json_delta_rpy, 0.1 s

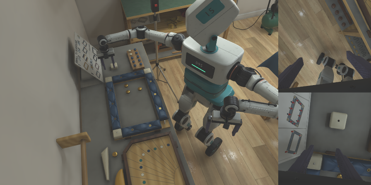R 400 -658 104, 1 0 -100, -87 49 -1, 64. L 327 309 177, 0 0 -100, 60 -80 0, 128. Base. Camera 963 508 1242, -37 -53 -76, -74 66 -10

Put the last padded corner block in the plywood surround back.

{"right": {"position": {"x": -18.1, "y": -14.4, "z": -2.3}, "grip": 0.58}}
